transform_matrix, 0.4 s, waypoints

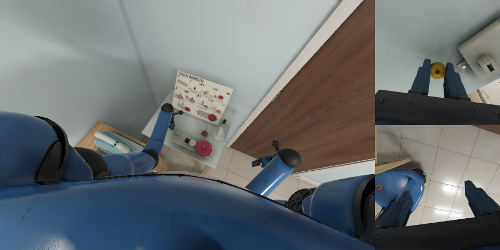R 299 -385 171, 9 -7 -99, 14 -99 8, 94. L 510 200 46, 0 0 -100, -91 -42 0, 27. Base. Head 9 62. Camera 94 11 905, 46 7 -88, 16 -99 0
right matrix: 0.986 0.141 0.090 0.299 0.147 -0.987 -0.066 -0.385 0.079 0.079 -0.994 0.171; gripper: 0.094
left matrix: 0.424 -0.906 -0.003 0.510 -0.906 -0.424 -0.003 0.200 0.001 0.004 -1.000 0.046; gripper: 0.027
base: 0.000 0.000 0.000
head: 0.162 1.084

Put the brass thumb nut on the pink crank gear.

right matrix: 0.986 0.141 0.090 0.299 0.147 -0.987 -0.066 -0.385 0.079 0.078 -0.994 0.171
left matrix: 0.539 -0.842 -0.010 0.467 -0.843 -0.539 -0.011 0.046 0.004 0.014 -1.000 0.076; gripper: 0.000
head: 0.160 1.084
